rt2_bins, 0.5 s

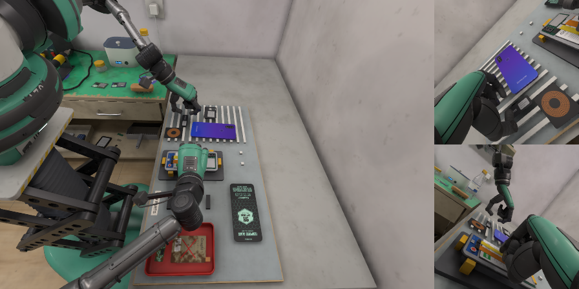R 410 32 59, -1 64 -77, 1 77 64, 0, tips 21 44 80, 17 47 124, 6 44 74, -10 40 66, -22 39 60. L 388 231 52, 0 0 -100, -99 15 -1, 13, tips 18 -27 107, 18 -66 108, 6 -43 74, -9 -40 65, -21 -39 60. Base. Camera 457 -335 538, 6 65 -75, 100 -2 6

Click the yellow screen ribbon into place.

0 128 128 128 128 128 128 255 128 128 128 128 128 128 128 128 128 128 128 128 128 128 128 124 139 116 127 128 153 220 128 128 128 128 128 128 128 128 128 128 128 128 128 128 128 128 128 128
